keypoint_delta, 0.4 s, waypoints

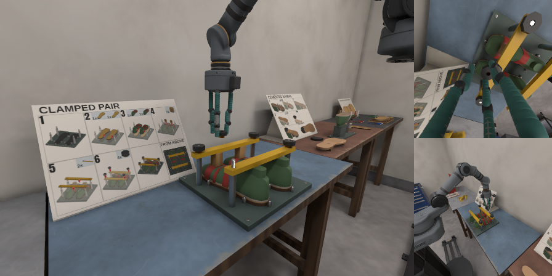R 41 148 655, -1 100 1, 96 1 28, 41. Base. Camera 311, 0 26 97, 100 0 0

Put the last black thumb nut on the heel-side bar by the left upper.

R504463351516500485488499508 B500500500
